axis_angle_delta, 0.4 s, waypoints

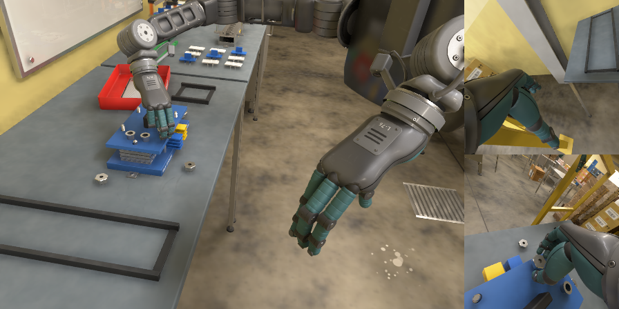R 518 -288 88, -1 0 -100, 10 100 0, 35, tips 15 22 124, 24 71 125, 6 72 125, -10 41 66. L 496 235 229, 0 0 -100, -100 0 0, 96, tips 15 12 123, 21 -106 124, 4 -106 125, -12 -107 122. Base. Camera 792 433 533, -46 -69 -56, -85 53 5

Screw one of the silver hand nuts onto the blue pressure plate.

right position: 0.1 0.0 0.1; rotation: 0.02 -0.01 1.00 33.7; gripper: 2.1; thumb: 0.0 0.8 0.0; index: 0.0 -0.6 0.0; middle: 0.0 -0.7 0.0; ring: 0.0 0.0 -0.1
left position: 0.0 0.0 0.0
